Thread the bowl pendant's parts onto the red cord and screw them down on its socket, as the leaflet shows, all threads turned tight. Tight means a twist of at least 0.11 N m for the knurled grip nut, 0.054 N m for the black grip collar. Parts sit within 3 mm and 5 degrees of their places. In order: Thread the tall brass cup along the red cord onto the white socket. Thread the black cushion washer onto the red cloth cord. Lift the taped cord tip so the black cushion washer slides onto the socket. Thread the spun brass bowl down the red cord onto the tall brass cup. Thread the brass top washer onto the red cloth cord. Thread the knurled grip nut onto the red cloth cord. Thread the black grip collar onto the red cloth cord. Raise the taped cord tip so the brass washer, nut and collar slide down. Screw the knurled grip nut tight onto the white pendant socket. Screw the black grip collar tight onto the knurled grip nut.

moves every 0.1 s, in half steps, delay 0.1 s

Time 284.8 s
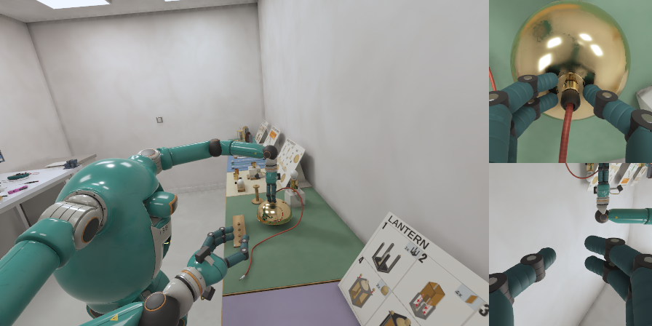C518 R488587367553501585415500553028t500477646i512522647m488522647e389583286 L523628494500600499520500598024t500521646i512480646m488480647e456565526

L500500500500390500500i500504501m500506500
L500500500500398500500t500495500i500505500
L500500500500436500500t500494500i500506500m500506500
L500500500500478500500t500495500i500506500m500506500
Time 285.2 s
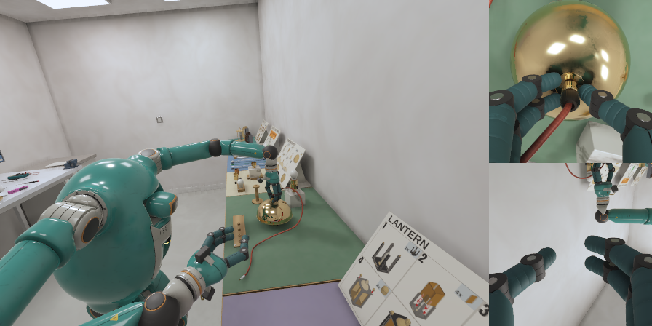C518 R488587367553501585415500553028t500477646i512522647m488522647e389583286 L523628494500600500447500585015t500516646i512484647m488485647e456565526

Lt500499500i500506500m500506500
Lt500501499i500506499m500506499
Lt500501499i500506499m500501499
Lt500494498i500503498m500503498
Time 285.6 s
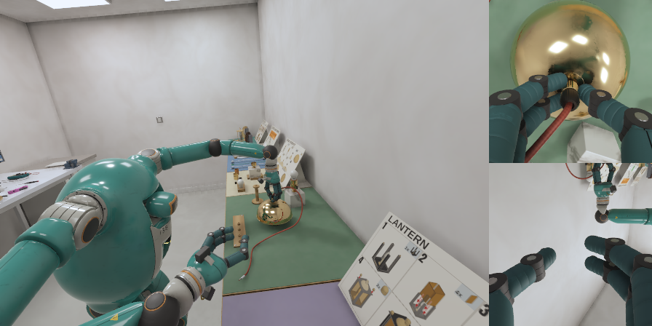C518 R488587367553501585415500553028t500477646i512522647m488522647e389583286 L523628494500600500444500583009t500516646i512489647m488490647e456565526

L500500500500498500500t500490497i500504498m500505498
L498498500500496500500t500489497i500505498m500506498
L500498500500494500500t500491497i500504498m500505498
L500498500500492500500
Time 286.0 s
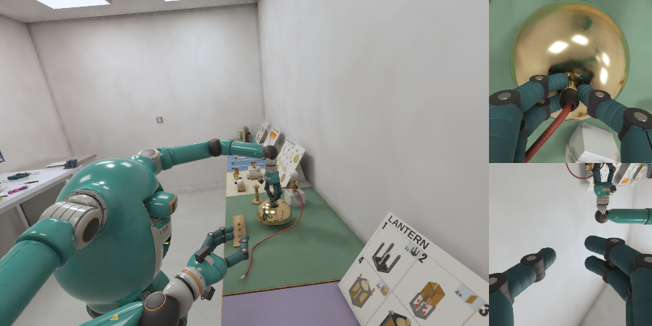C518 R488587367553501585415500553028t500477646i512522647m488522647e389583286 L523628494500600500442500581007t500514646i512489647m488490647e456565526

L500500498500518500500
L500500498500566500500
L500500498500598500500
L500500498500608500500i500505498m500505498
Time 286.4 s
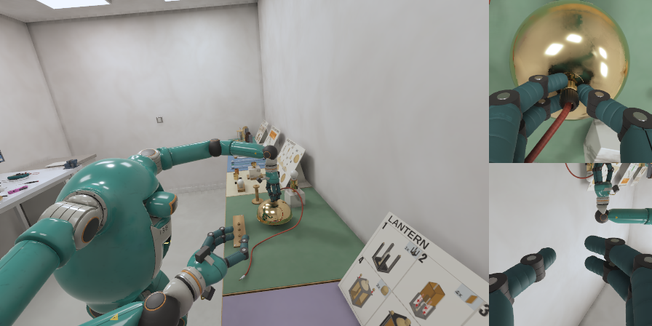C518 R488587367553501585415500553028t500477646i512522647m488522647e389583286 L523628494500600500469500595007t500514646i512489646m488491646e456565526

L500498498500610500500t500491497i500506498m500506498
L498498500500610500500t500490496i500507498m500507498
L498500500500608500500
L498500500502610502500
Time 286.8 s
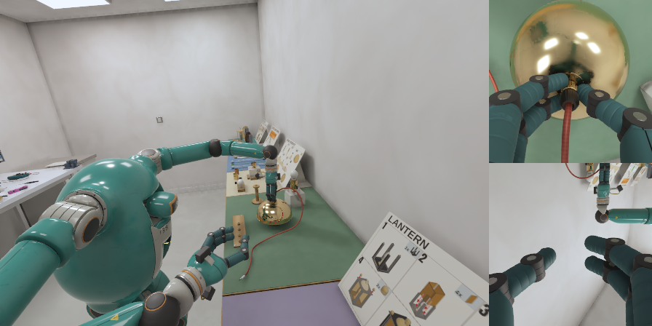C518 R488587367553501585415500553028t500477646i512522647m488522647e389583286 L524628494500600499548500588006t500514646i512490646m488491647e456566526

L498500500502610502500m500506497
L498500500502610500500
L498500500500610500500
L498500500500608500500
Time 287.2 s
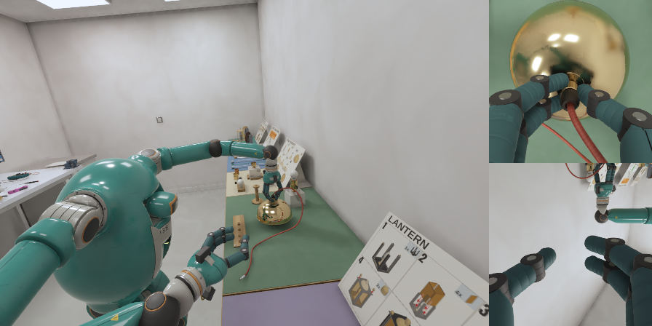C518 R488587367553501585415500553028t500477646i512522647m488522647e389583286 L524629494500600500597500524006t500514646i512490647m488492646e456566526

L498500502502610500500
L498500502502608500500
L498500502502586500500t500491496i500504498m500504498
L498500502500546500500t500498498i500498499m500498499
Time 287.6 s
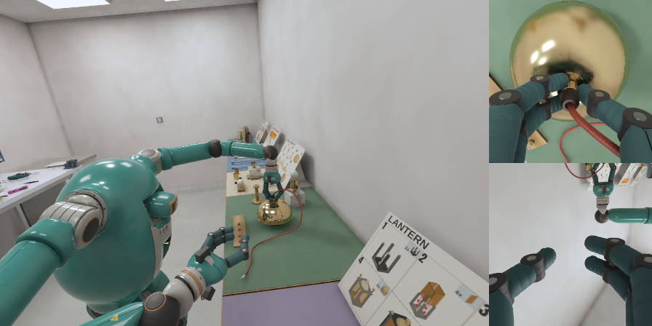C518 R488587367553501585415500553028t500477646i512522647m488522647e389583286 L524629494500600500585500447006t500514646i512490647m488492646e456566526

L498498502500516500500t500505499i500492500m500491500
L498498502500506500500t500507500i500491500m500489501
L500498502500480500500t500507500i500491501m500489501
L500500500500434500500t500505500i500495500m500494500
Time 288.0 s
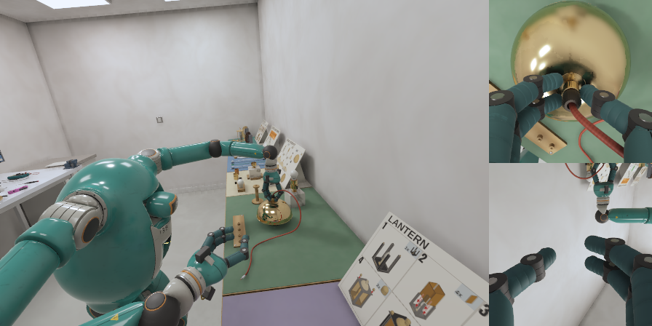C518 R488587367553501585415500553028t500477646i512522647m488522647e389583286 L523628494500600500578500437018t500519645i512483646m488484646e456566526

L500500498500402500500t500504500i500498500m500498500
L500500500500392500500
L500500500500392500500t500501500
L500500500500392500500t500498500
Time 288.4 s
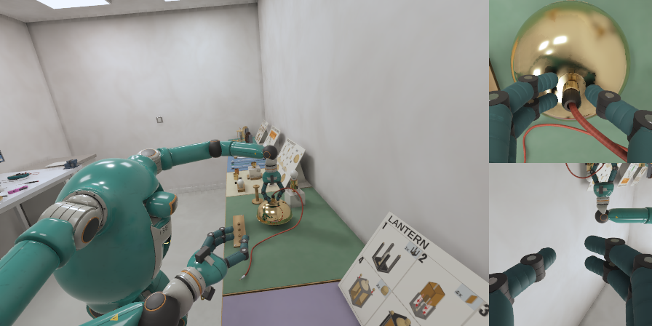C518 R488587367553501585415500553028t500477646i512522647m488522647e389583286 L523628494500600500600500504027t500523645i512480647m488480647e456566526

L500500500500390500500e502492500
L502500500500392500500
L500500502498392500500
L500498500498390500500
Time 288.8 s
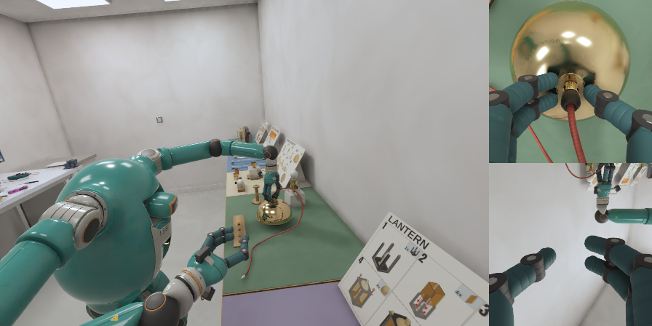C518 R488587367553501585415500553028t500477646i512522647m488522647e389583286 L523629494500600500566500576024t500521645i512480647m488480647e456565526

L500500500500390500500
L500500500500390500500
L500500500500392500500t500495500i500505500m500505500
L500500500498390500500
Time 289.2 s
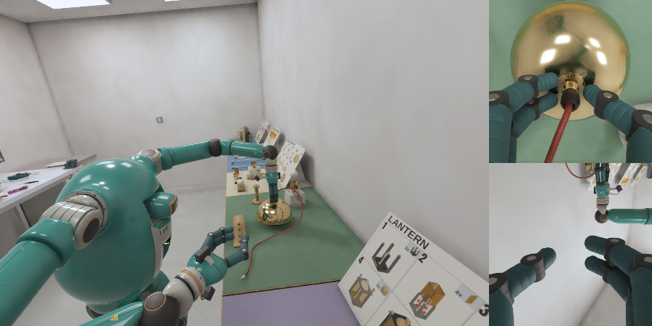C518 R488587367553501585415500553028t500477646i512522647m488522647e389583286 L523628494500600500489500599024t500521645i512480647m488480647e456565526

L500500500498414500500i500505500m500505500
L500500502500454500500t500495500i500505500m500505500
L500500500500484500500t500495500i500505500m500505500
L500500500500492500500t500495500i500505500m500505500
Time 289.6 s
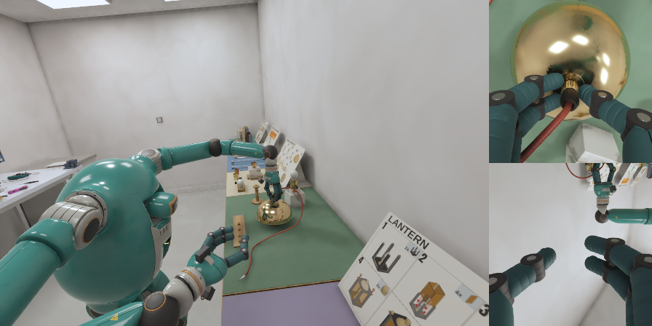C518 R488587367553501585415500553028t500477646i512522647m488522647e389583286 L523628494500600500442500581013t500516646i512486647m488486647e456565526

L500500500500520500500t500501500i500505500m500505500
L500500498500566500500i500505500m500505500
L500500498500598500500t500496499i500502499m500502499
L500502500502608500500t500491497i500504498m500503498
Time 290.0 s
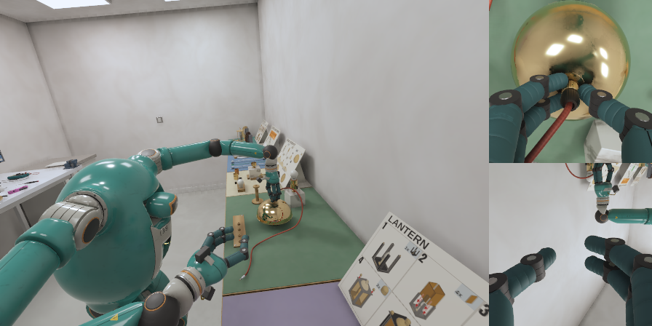C518 R488587367553501585415500553028t500477646i512522647m488522647e389583286 L523628494500600499469500595009t500517646i512490647m488491647e456565526

L500502502502608500500t500488496i500505497m500504497
L498500500500610500500t500489496i500506497m500505498
L498500498500610500500
L498500498500608500500m500506498
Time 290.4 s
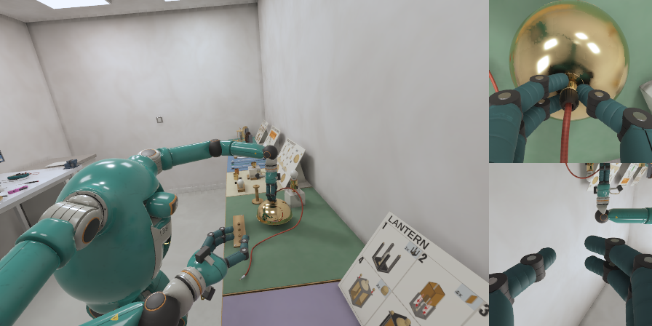C518 R488587367553501585415500553028t500477646i512522647m488522647e389583286 L524629494500600500548500588006t500514646i512490646m488491646e456566526

L498500498502610502500
L498500500502608502500
L498500500500610500500
L498500500500608500500
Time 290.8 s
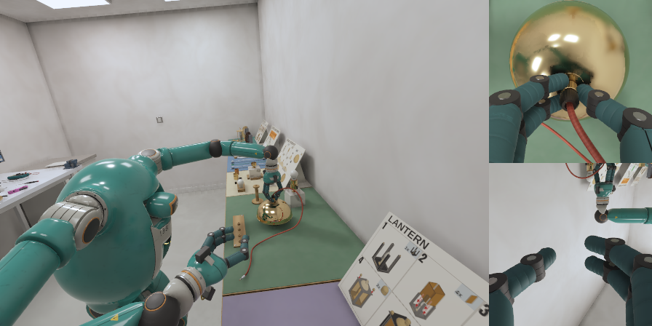C518 R488587367553501585415500553028t500477646i512522647m488522647e389583286 L524629494500600500597500524006t500514646i512490646m488491646e456566526

L498500500502608500500
L498500502502610500500
L498500502500586500500t500495498i500503499m500503499
L498500502500544500500t500501500i500501500m500501500
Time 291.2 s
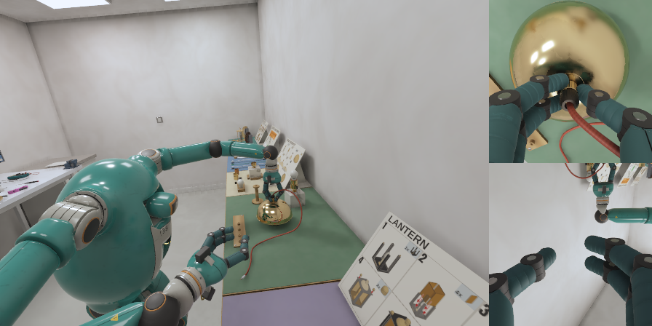C518 R488587367553501585415500553028t500477646i512522647m488522647e389583286 L524629494500600500585500447006t500514646i512490646m488491646e456566526

L498500502500518500500t500502500i500498500m500498500
L498500502502508500500t500502500i500497500m500497500
L500500502500480500500t500503500i500496500m500495500
L500500500500434500500t500506499i500492500m500490500
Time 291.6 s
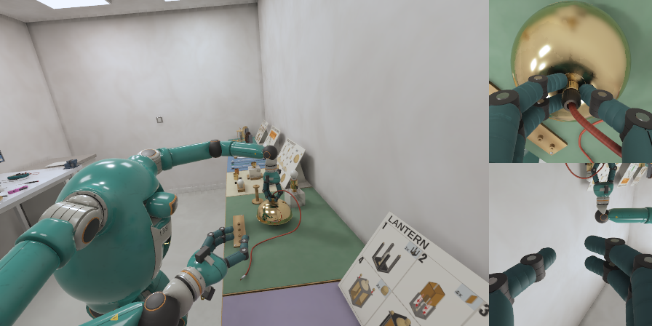C518 R488587367553501585415500553028t500477646i512522647m488522647e389583286 L523629494500600500578500437011t500517646i512488646m488489646e456566526

L500500500500402500500t500506499i500493500
L500500498500394500500t500505499
L500498498500392500500t500502499i500497500e500492498
L500500500500390500500t500499500
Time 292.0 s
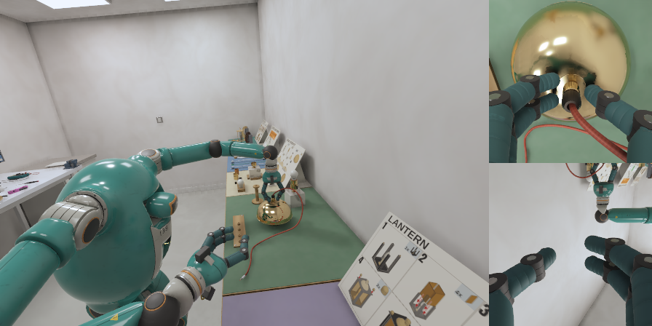C518 R488587367553501585415500553028t500477646i512522647m488522647e389583286 L523629494500600500600500503025t500523645i512481646m488481646e456567526

L500500502498390500500
L500502500498390500500
L500500500500390500500
L500500500500390500500t500499500
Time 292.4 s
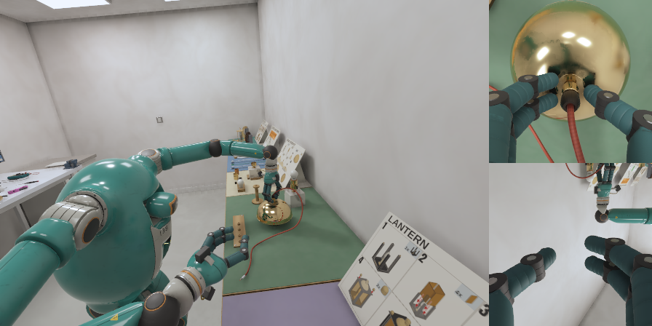C518 R488587367553501585415500553028t500477646i512522647m488522647e389583286 L523629494500600500565501576025t500522645i512480646m488480646e456566526

L500500500500392500500
L500500500500392500500
L500500500500390500500
L500500500500390500500
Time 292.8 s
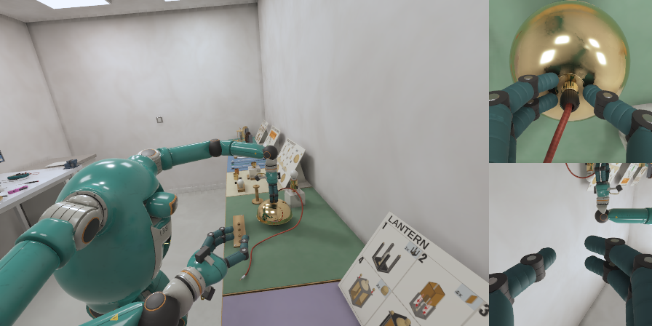C518 R488587367553501585415500553028t500477646i512522647m488522647e389583286 L523629494500600500489500599024t500521645i512480646m488480646e456566526

L500498500498416500500
L500498500500460498500
L500500500
L500500500500498500500
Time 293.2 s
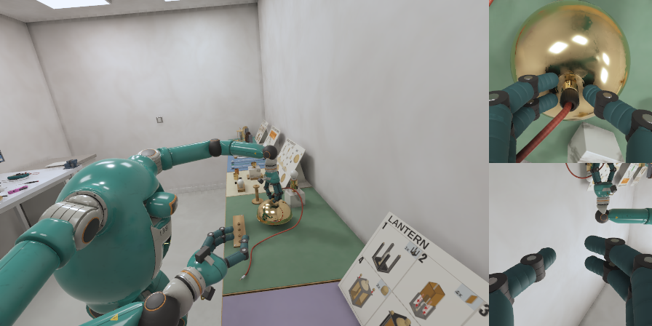C518 R488587367553501585415500553028t500477646i512522647m488522647e389583286 L523628494500600500444500583024t500521645i512480646m488480646e456565526

hold
hold
Lt500496500i500504500m500504500
hold
Lt500496500i500504500m500504500
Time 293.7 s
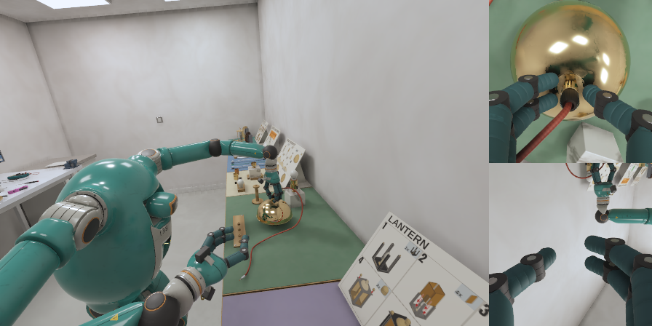C518 R488587367553501585415500553028t500477646i512522647m488522647e389583286 L523628494500600500443500582023t500520645i512481646m488480646e456565526

Lt500496500i500504500m500504500
Lt500496500i500504500m500504500
Lt500496500i500504500m500504500
Lt500501500i500505500m500504500
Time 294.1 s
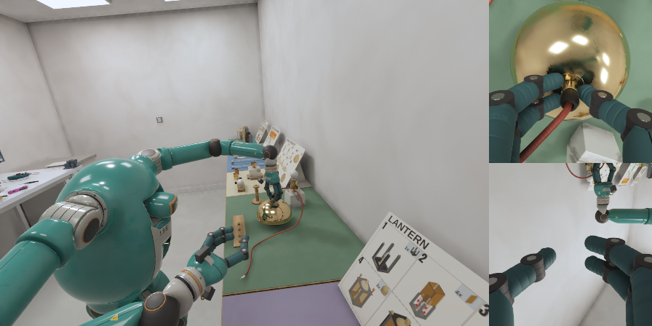C518 R488587367553501585415500553028t500477646i512522647m488522647e389583286 L523628494500600500443500582013t500516645i512486646m488485646e456565526

Li500505500m500504500
Li500505500m500504500
Li500501500m500505500
Li500501500m500501500
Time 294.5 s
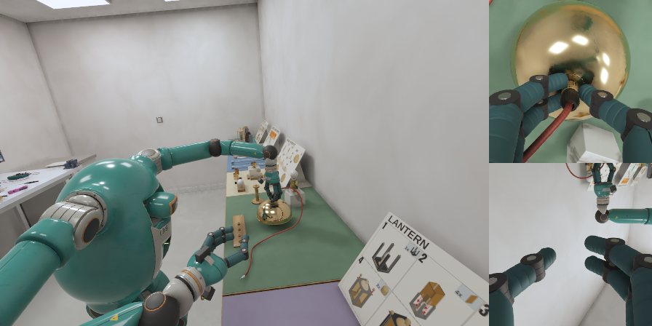C518 R488587367553501585415500553028t500477646i512522647m488522647e389583286 L523628494500600500443500582010t500517646i512490647m488489647e456565526

Lt500494498i500504498m500503498
Lt500490497i500508497m500506497
Lt500493498i500506498m500505498
L500500500500498500500t500493497m500505498
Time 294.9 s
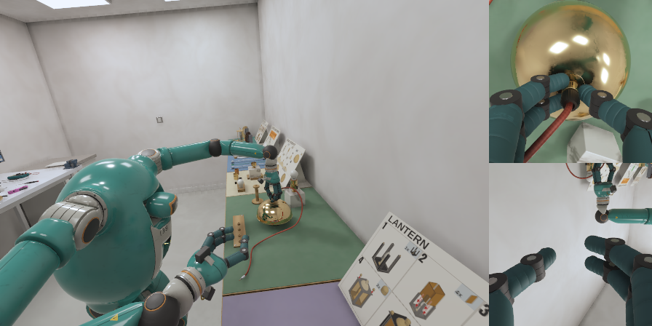C518 R488587367553501585415500553028t500477646i512522647m488522647e389583286 L523628494500600500443500582008t500515645i512491646m488490646e456565526

L500500500500492500500t500492497i500507497m500506498
L500500500500516500500
L500500500500564500500
L500500500500596500500
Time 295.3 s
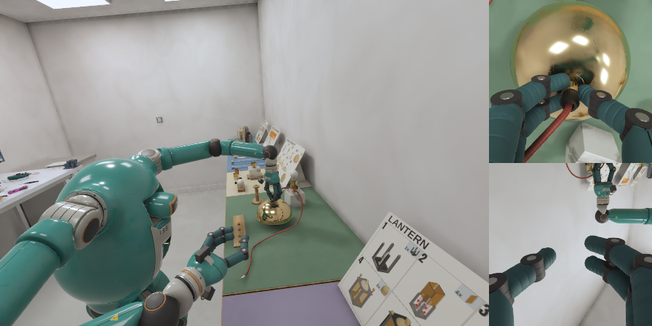C518 R488587367553501585415500553028t500477646i512522647m488522647e389583286 L523629494500600500446500584007t500515645i512491646m488490646e456565526

L500500500500606500500t500491496i500508497m500506497
L500500500500608500500t500490496m500507497
L500500500502610500500t500489496i500509497m500508497
L500500500502610500500i500509496
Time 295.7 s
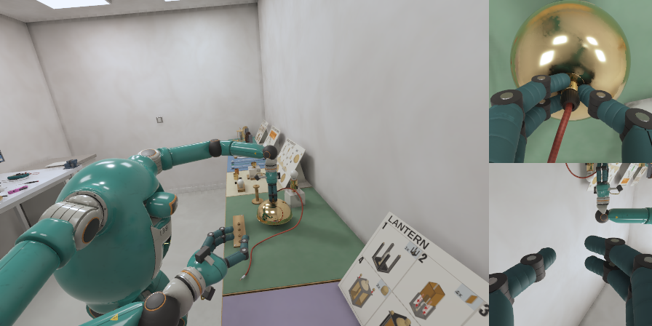C518 R488587367553501585415500553028t500477646i512522647m488522647e389583286 L523629494500600499519501598006t500514645i512492646m488491646e456566527

L500500500502610500500
L500500500500610500500
L500500500500610502500
L500500500502608500500
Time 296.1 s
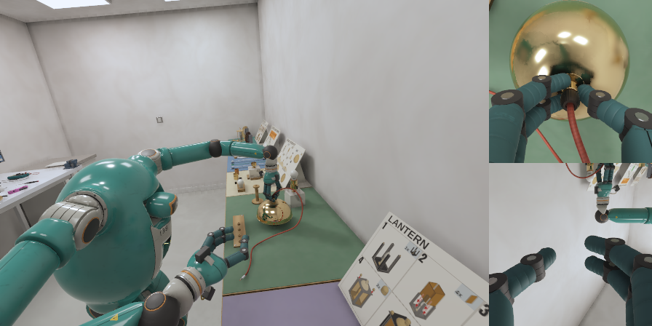C518 R488587367553501585415500553028t500477646i512522647m488522647e389583286 L523629494500600500585500552006t500514645i512492646m488491646e456566526

L498500500502610500500
L498500500500610500500
L500500500500610500500
L500500500500586500500t500494498i500504499m500503499
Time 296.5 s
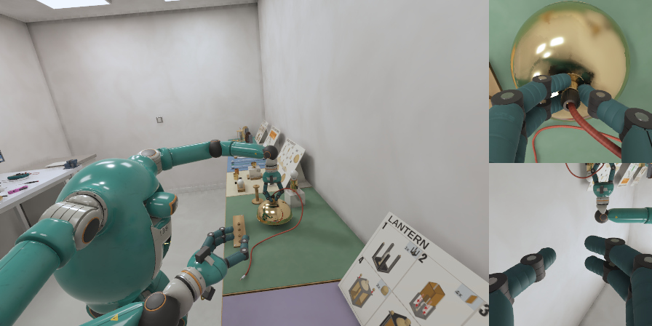C518 R488587367553501585415500553028t500477646i512522647m488522647e389583286 L523629494500600500596500473006t500515645i512492646m488492646e456566526

L498500500500546500500t500500499i500501500m500499500
L498500500500516500500t500502500i500498500m500498500
L500500500500508500500t500503500i500497500m500497500
L500500500500480500500t500503500i500496500m500496500
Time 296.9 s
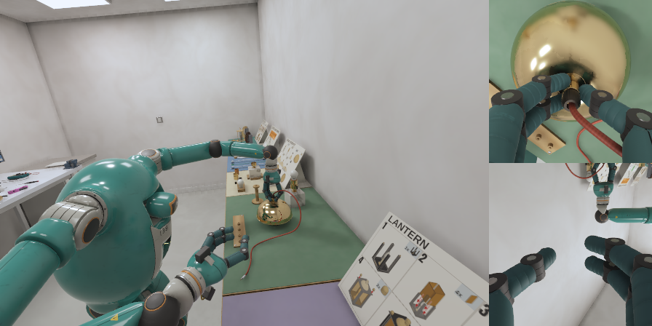C518 R488587367553501585415500553028t500477646i512522647m488522647e389583286 L523629494500600500577500437008t500517645i512491647m488491646e456567526

L500500500500434500500t500506500i500490500m500490500
L500500500500402500500t500507500i500491500
L500500498500392500500t500505500
L500500498500392500500t500501500e500490498
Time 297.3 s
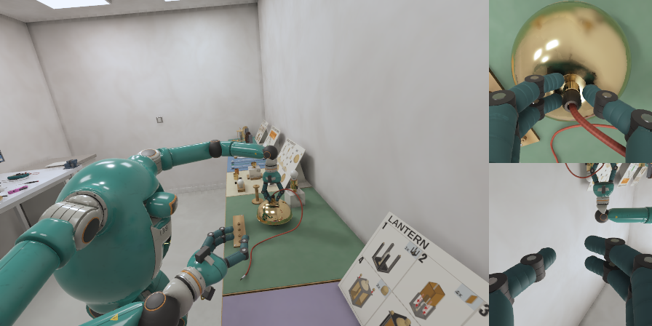C518 R488587367553501585415500553028t500477646i512522647m488522647e389583286 L523629494500600500596500473021t500522646i512484646m488483646e456567526

L500500500500390500500t500498500
L500498502500390500500t500497500i500499500
L500502502500392500500
L500500500500392500500
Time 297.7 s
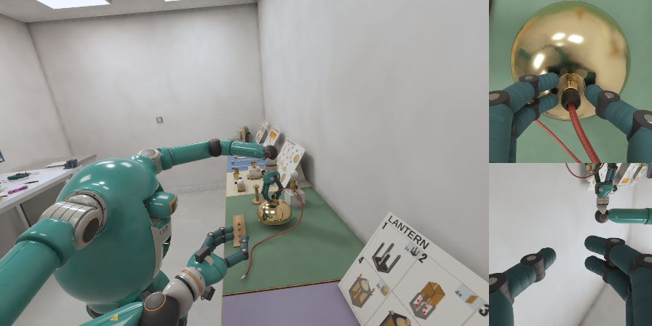C518 R488587367553501585415500553028t500477646i512522647m488522647e389583286 L523629494500600500585500553025t500522645i512481646m488480646e456565526

L500498500500392500500
L500500500500390500500
L500500500500390500500
L500500500498392500500t500495500i500505500m500504500
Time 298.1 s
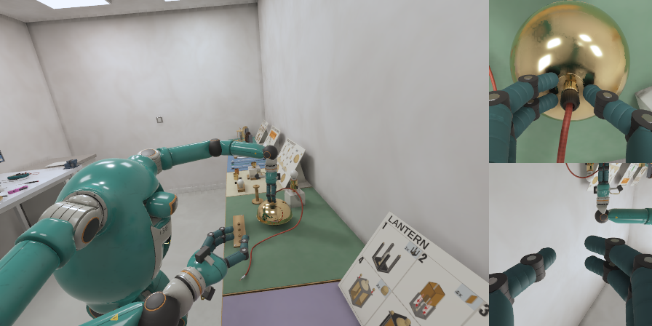C518 R488587367553501585415500553028t500477646i512522647m488522647e389583286 L523629494500600500519500598024t500521645i512480646m488480646e456565526

L500500500498392498500
L500500500500414500500t500495500
L500500500500456500500t500495500i500505500m500504500
L500500500500482500500t500495500i500505500m500504500
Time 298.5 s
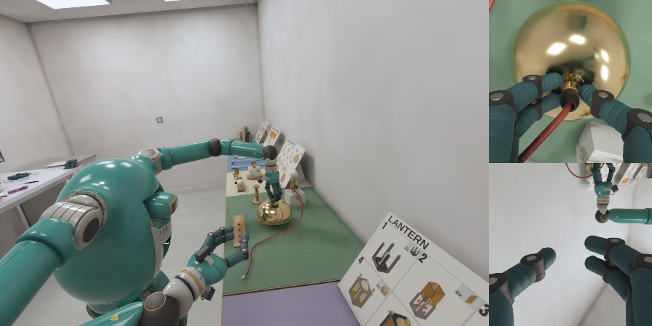C518 R488587367553501585415500553028t500477646i512522647m488522647e389583286 L523629494500600500447500585016t500517645i512484647m488483646e456565526

L500500500500492500500t500499500i500505500
L500500500500520500500t500501500i500505500m500504501
L502500498500566500500i500505500m500504501
L500500500500598500500i500500499m500504501
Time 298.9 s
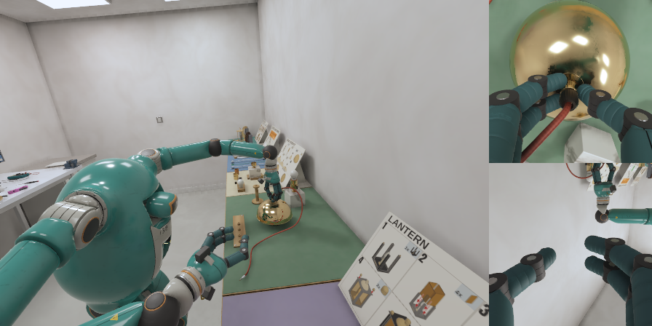C518 R488587367553501585415500553028t500477646i512522647m488522647e389583286 L523629494500600500445500584011t500516646i512489647m488487646e456565526

L500500500500608500500i500499500m500506500
L500500502502610500500t500498499i500502499m500502499
L500502500502608500500t500493498i500506499m500504498
L498502500500608500500t500489496i500510497m500507496
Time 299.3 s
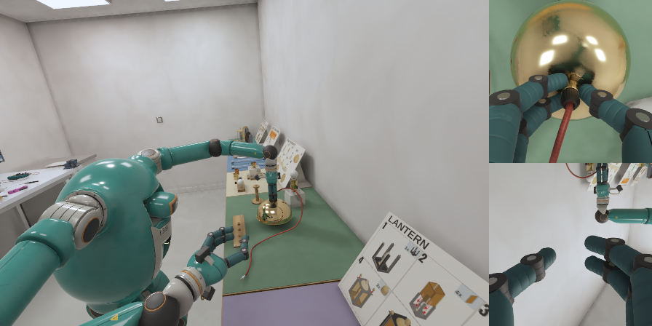C518 R488587367553501585415500553028t500477646i512522647m488522647e389583286 L524628494500600500520500598010t500516646i512489647m488491647e456565526

L498500500500608502500t500487495i500511496m500508496
L498500500502608500500
L498500500502610500500m500508497
L498500502500610500500
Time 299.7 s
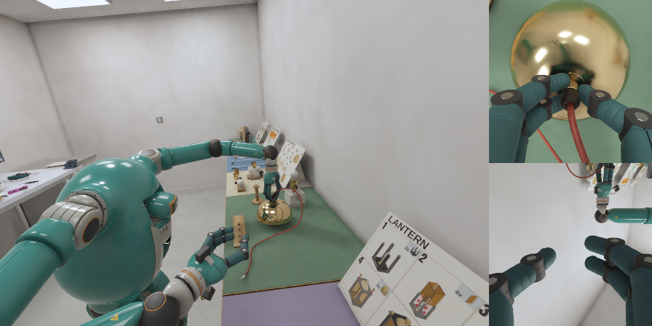C518 R488587367553501585415500553028t500477646i512522647m488522647e389583286 L524629494500600500585500553005t500514645i512491647m488493646e456566526

L500500502500610500500
L500500502502608500500
L500500502502610500500
L500500502502586500500t500494497i500505498m500504498
